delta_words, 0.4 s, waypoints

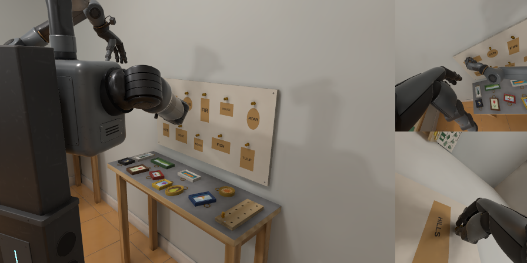R -175 179 1509, 61 -5 79, -75 -36 55, 0, tips 17 41 123, 25 58 124, 6 56 124, -14 43 56. L -371 11 1236, 0 100 0, -34 0 -94, 96, tips 17 13 122, 29 -106 123, 6 -107 125, -18 -107 121. Base. Camera 596, 1 26 96, 100 -2 0

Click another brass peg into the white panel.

R right 30 down 4 away 16 cw 1t507539476i498479491m500480488r500500500 L left 3 up 2 near 5 tipaway 0 B500500501
